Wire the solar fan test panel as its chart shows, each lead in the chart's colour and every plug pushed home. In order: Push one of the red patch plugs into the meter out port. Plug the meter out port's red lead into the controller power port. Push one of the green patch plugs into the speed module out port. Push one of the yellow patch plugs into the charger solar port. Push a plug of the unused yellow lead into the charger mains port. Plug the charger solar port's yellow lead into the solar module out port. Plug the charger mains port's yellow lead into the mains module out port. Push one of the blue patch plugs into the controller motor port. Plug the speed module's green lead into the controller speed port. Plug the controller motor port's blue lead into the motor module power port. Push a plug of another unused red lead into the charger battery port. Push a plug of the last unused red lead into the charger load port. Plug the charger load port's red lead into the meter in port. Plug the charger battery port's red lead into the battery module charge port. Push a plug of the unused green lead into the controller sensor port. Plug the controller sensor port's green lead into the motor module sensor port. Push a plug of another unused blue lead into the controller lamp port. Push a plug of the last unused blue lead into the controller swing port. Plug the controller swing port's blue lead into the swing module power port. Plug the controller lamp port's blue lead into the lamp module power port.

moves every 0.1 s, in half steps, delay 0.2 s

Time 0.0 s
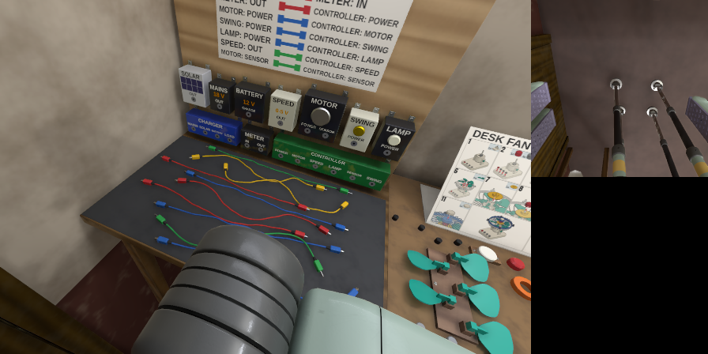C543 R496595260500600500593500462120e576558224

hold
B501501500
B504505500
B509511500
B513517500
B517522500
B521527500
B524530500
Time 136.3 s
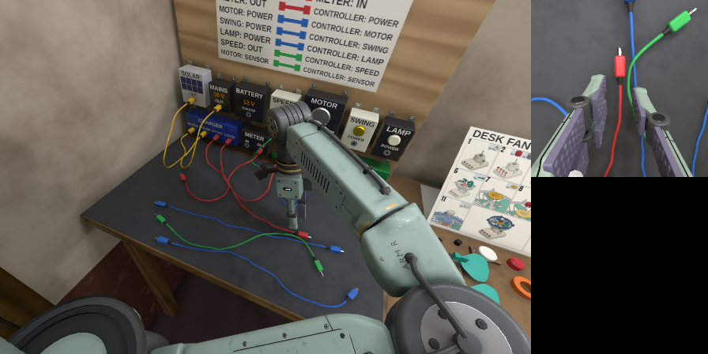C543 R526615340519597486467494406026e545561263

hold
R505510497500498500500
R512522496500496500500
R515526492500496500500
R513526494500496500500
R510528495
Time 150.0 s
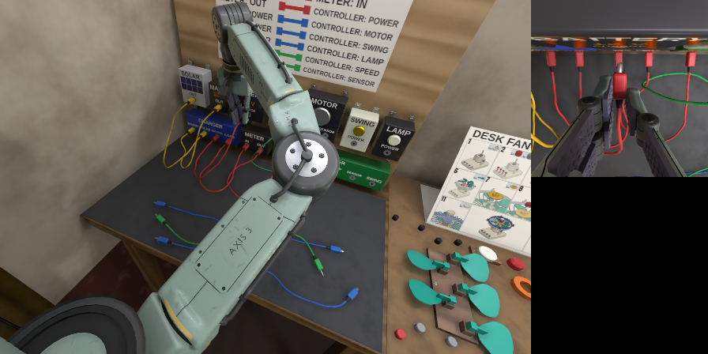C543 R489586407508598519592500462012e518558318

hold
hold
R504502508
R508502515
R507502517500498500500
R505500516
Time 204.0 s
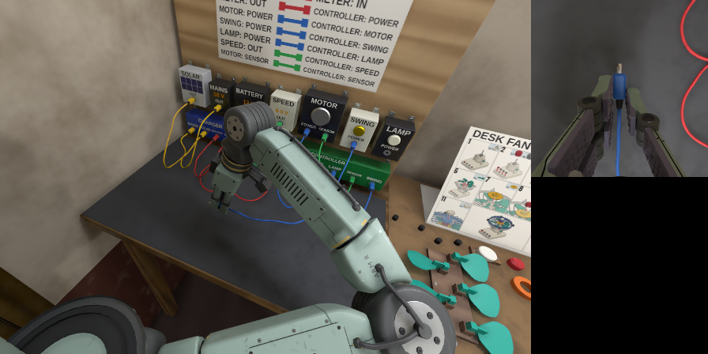C543 R483610345475596510536500593012e549583272

R607446457498544499500e489458398
R608450460498542499500e481448403
R609450462499542497500e480462420
R612450465501542498500e473454428
R614452472501542498500e469446439
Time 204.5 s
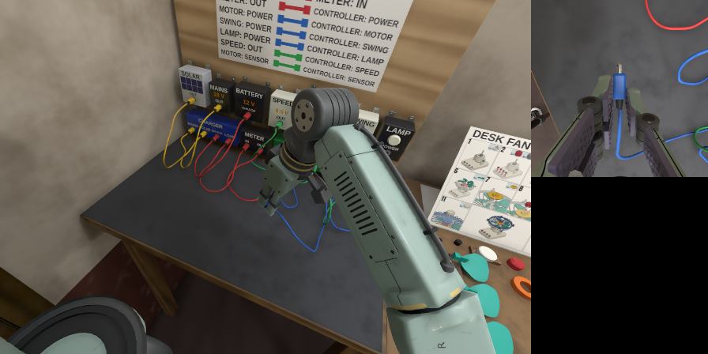C543 R512595334480596518570501571012e548575245

R617454477499544497500e476454465
R618460488498542499500e485466489
R622462500500544500500e490468505
R623466517501544498500e497472528
R613476539501542496500e507480555
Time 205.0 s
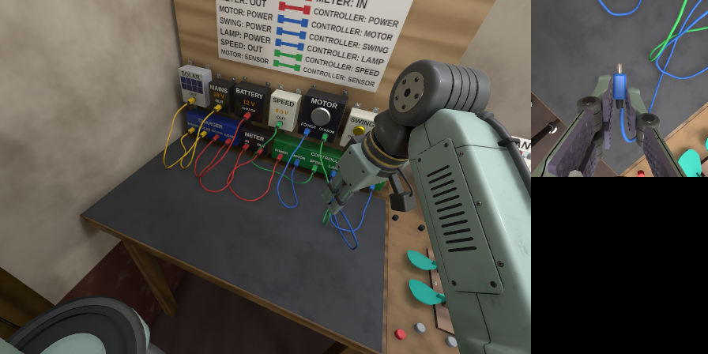C543 R544582327489596524593501538012e542564232

R597494570499542496500e514488580
R578510597499544497500e512490599
R562520613501544498500e507490607
R554524617501542496500e500492609
R545528607501538496500e496498602
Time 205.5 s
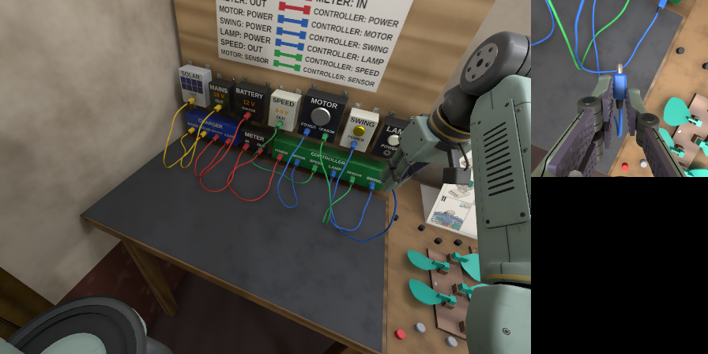C543 R572577340499597526600502498012e544558249

R535532592501534496500e493504586
R524530569501526496500
R514524547501516498500
R506514525501508498500
R503508511
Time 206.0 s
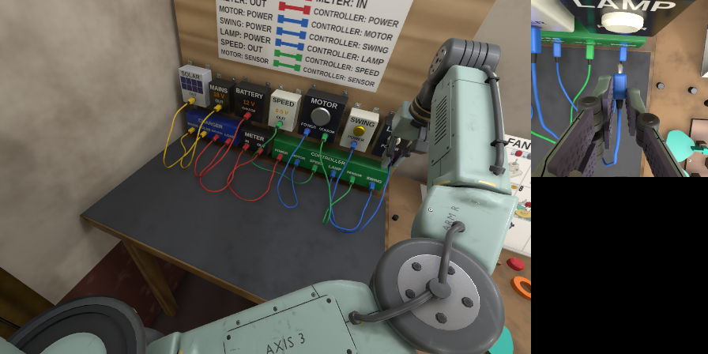C543 R584584365509597524594500465012e542558274

R499502504
hold
hold
hold
hold
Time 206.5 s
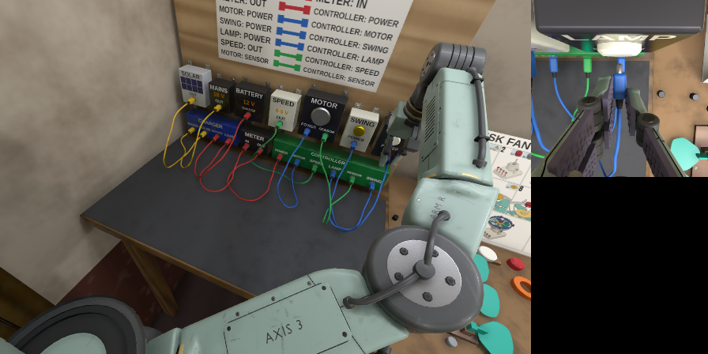C543 R585586368510596524592500462012e542559277

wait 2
R501502509
R505502516502498501500
R505502516
R506500515
R506498515
R508500520501500498500
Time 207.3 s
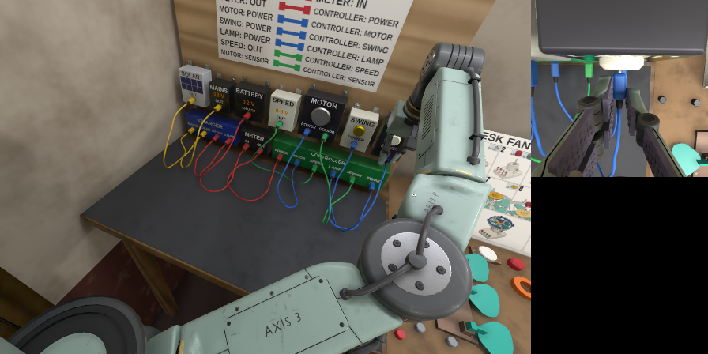C543 R586586371510596525593500463012e542560280

R508502521
R506502521
R503502516
hold
hold
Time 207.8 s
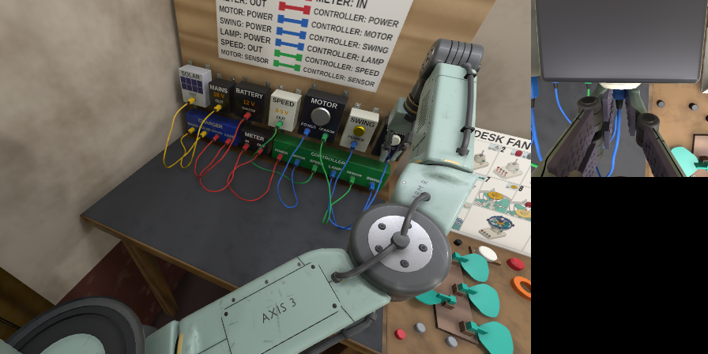C543 R587586373510597524593500463012e540560286

R500504506
R498504499
R496502499
R496502499
hold
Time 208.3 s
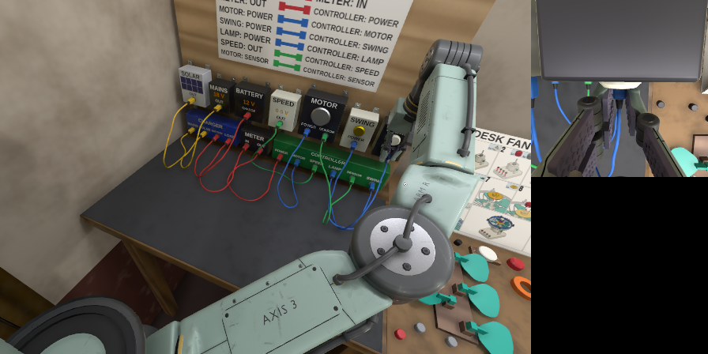C543 R587586373511596525593499463012e541560284

hold
R497502501499498502538
hold
R497500501
R499496497
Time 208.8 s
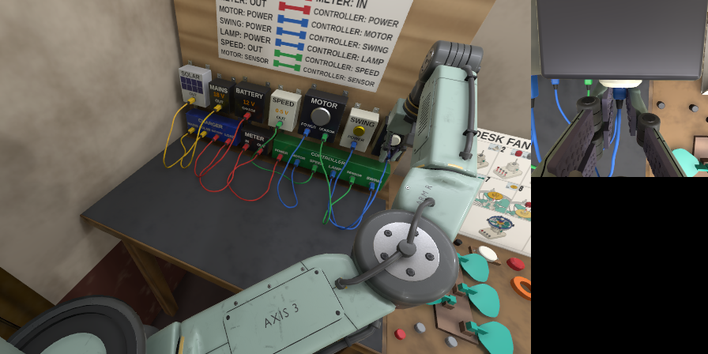C543 R587586373510596525593500463015e541560283

R496482488
R490470473e499478477
R478462453498502499500e500472449
R463462433497502501500e505474428
R440472419495500503500e505478407
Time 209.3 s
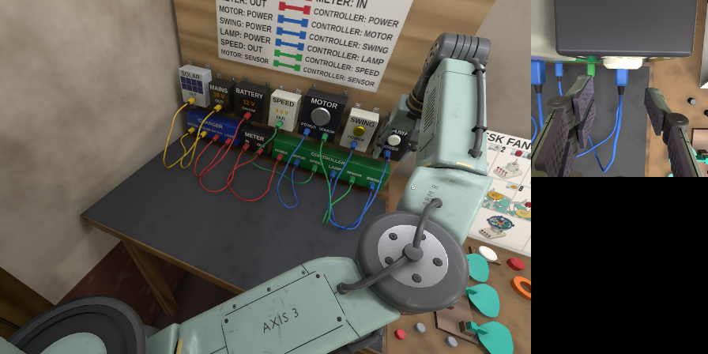C543 R585582369510596525593500463050e541558281

R419484412495500503500e503482396
R403492411494500504500e497488394
R400496413494500504500e502510410
R409498424494500504500e503518432
R423500435494500504500
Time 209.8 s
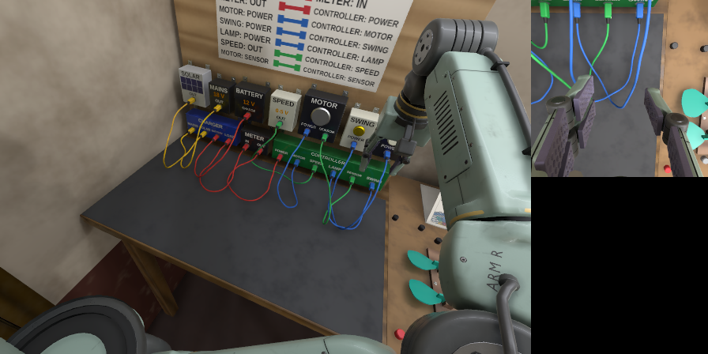C543 R565576347510597521593499462050e541552255

R442500452e499512464
R459500465497500503500e501512477
R478500482
R491500495
hold
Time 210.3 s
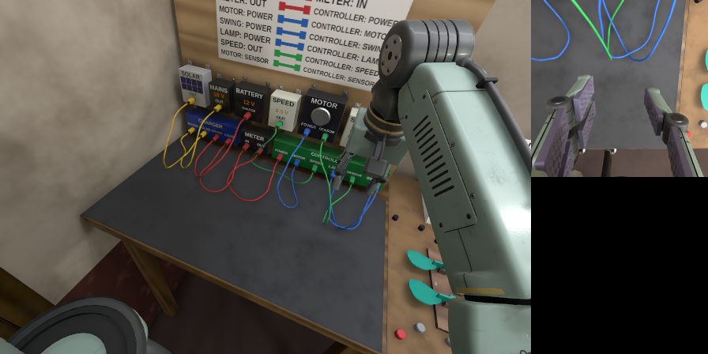C543 R549576333509598519592499462050e541556241

hold
hold
hold
hold
hold
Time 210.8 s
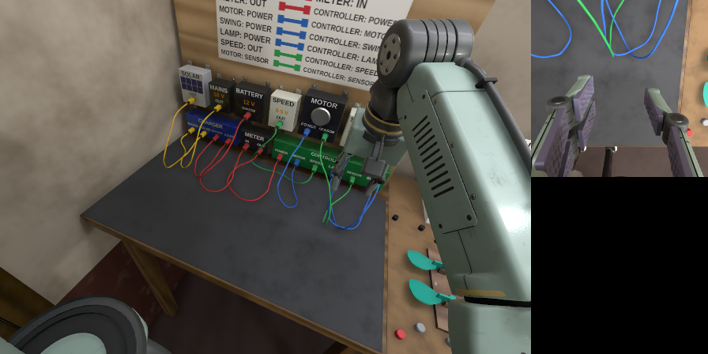C543 R548576332508598518592500462050e541556240

hold
hold
hold
hold
hold
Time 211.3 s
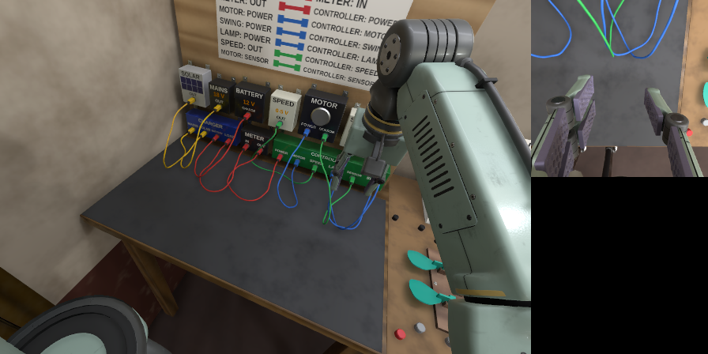C543 R548576333508598518592500462050e541556241

done
